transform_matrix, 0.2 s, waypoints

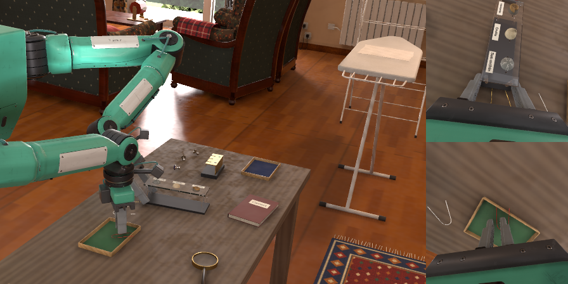R 549 28 28, 2 7 -100, 73 -68 -3, 13. L 500 229 17, 62 15 -77, 23 -97 0, 59. Camera 1234 -989 742, -38 85 -37, 89 44 8
right matrix: 0.681 0.732 0.023 0.549 0.729 -0.681 0.068 0.028 0.066 -0.029 -0.997 0.028; gripper: 0.013
left matrix: 0.752 0.227 0.619 0.500 0.173 -0.974 0.148 0.229 0.637 -0.004 -0.771 0.017; gripper: 0.059

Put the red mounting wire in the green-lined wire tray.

right matrix: 0.756 0.655 0.010 0.549 0.655 -0.756 0.018 0.030 0.019 -0.008 -1.000 0.020
left matrix: 0.752 0.228 0.619 0.500 0.172 -0.974 0.149 0.229 0.636 -0.006 -0.771 0.017; gripper: 0.053
